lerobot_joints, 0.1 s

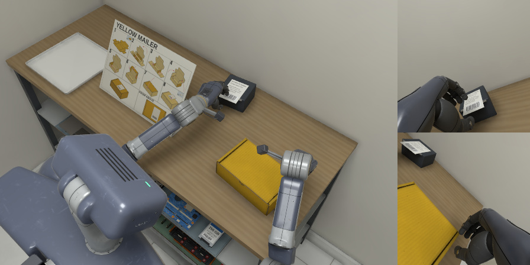R joints 12 51 -29 86 19 -94 14, 602 -127 1013, 0 1 -100, 99 15 0, 23, tips 15 28 125, 21 66 125, 4 66 125, -13 67 122, -27 68 109. L joints 32 47 -49 79 1 -48 45, 720 234 1014, 57 -4 -82, -81 -24 -54, 35, tips 15 -21 124, 21 -72 125, 4 -72 125, -13 -73 122, -28 -75 109. Torso joints 596. Base. Camera -76 -316 2011, 48 40 -78, 64 -77 0
{"right_j1.pos": 12.1, "right_j2.pos": 51.4, "right_j3.pos": -28.5, "right_j4.pos": 86.0, "right_j5.pos": 18.7, "right_j6.pos": -94.0, "right_j7.pos": 13.9, "right_grip.pos": 24, "right_thumb_x.pos": 15.1, "right_thumb_y.pos": 27.6, "right_thumb_z.pos": 124.6, "right_index_x.pos": 20.9, "right_index_y.pos": 65.6, "right_index_z.pos": 125.2, "right_middle_x.pos": 4.0, "right_middle_y.pos": 66.0, "right_middle_z.pos": 125.5, "right_ring_x.pos": -12.6, "right_ring_y.pos": 66.6, "right_ring_z.pos": 121.6, "right_little_x.pos": -27.1, "right_little_y.pos": 68.0, "right_little_z.pos": 109.1, "left_j1.pos": 32.1, "left_j2.pos": 47.0, "left_j3.pos": -48.6, "left_j4.pos": 79.5, "left_j5.pos": 0.7, "left_j6.pos": -47.5, "left_j7.pos": 45.1, "left_grip.pos": 37, "left_thumb_x.pos": 15.3, "left_thumb_y.pos": -21.5, "left_thumb_z.pos": 124.3, "left_index_x.pos": 20.7, "left_index_y.pos": -71.9, "left_index_z.pos": 125.5, "left_middle_x.pos": 4.0, "left_middle_y.pos": -72.0, "left_middle_z.pos": 125.3, "left_ring_x.pos": -12.7, "left_ring_y.pos": -72.9, "left_ring_z.pos": 121.6, "left_little_x.pos": -27.9, "left_little_y.pos": -74.9, "left_little_z.pos": 109.3, "t1.pos": 595.9, "forward.pos": 0.0, "left.pos": 0.0, "turn_left.pos": 0.0}

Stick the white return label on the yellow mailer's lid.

{"right_j1.pos": 12.0, "right_j2.pos": 51.4, "right_j3.pos": -28.5, "right_j4.pos": 86.0, "right_j5.pos": 18.7, "right_j6.pos": -94.0, "right_j7.pos": 14.0, "right_grip.pos": 24, "right_thumb_x.pos": 15.1, "right_thumb_y.pos": 27.5, "right_thumb_z.pos": 124.6, "right_index_x.pos": 20.9, "right_index_y.pos": 65.6, "right_index_z.pos": 125.2, "right_middle_x.pos": 4.0, "right_middle_y.pos": 66.1, "right_middle_z.pos": 125.5, "right_ring_x.pos": -12.6, "right_ring_y.pos": 66.6, "right_ring_z.pos": 121.6, "right_little_x.pos": -27.1, "right_little_y.pos": 67.6, "right_little_z.pos": 109.1, "left_j1.pos": 32.1, "left_j2.pos": 44.9, "left_j3.pos": -48.4, "left_j4.pos": 77.8, "left_j5.pos": -3.4, "left_j6.pos": -42.5, "left_j7.pos": 46.6, "left_grip.pos": 37, "left_thumb_x.pos": 15.4, "left_thumb_y.pos": -21.2, "left_thumb_z.pos": 124.4, "left_index_x.pos": 21.2, "left_index_y.pos": -72.1, "left_index_z.pos": 125.6, "left_middle_x.pos": 3.8, "left_middle_y.pos": -72.1, "left_middle_z.pos": 125.3, "left_ring_x.pos": -12.7, "left_ring_y.pos": -73.5, "left_ring_z.pos": 121.6, "left_little_x.pos": -27.8, "left_little_y.pos": -74.8, "left_little_z.pos": 109.3, "t1.pos": 595.8, "forward.pos": 0.0, "left.pos": 0.1, "turn_left.pos": 0.0}
